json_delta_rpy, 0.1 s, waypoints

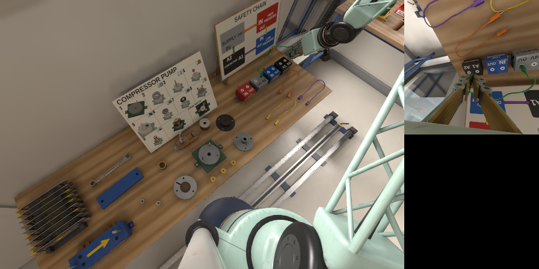R 918 116 142, 44 28 -85, -63 77 -8, 11. Base. Camera 34 234 840, 37 17 -92, 41 -91 0

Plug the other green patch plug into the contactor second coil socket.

{"arm": {"position": {"x": 23.5, "y": -0.7, "z": -8.4}, "rotation": {"roll": 5.0, "pitch": -2.4, "yaw": 2.0}, "grip": 0.00}, "base": {"forward": 0.5, "left": -0.3, "turn_left": 0.0}}
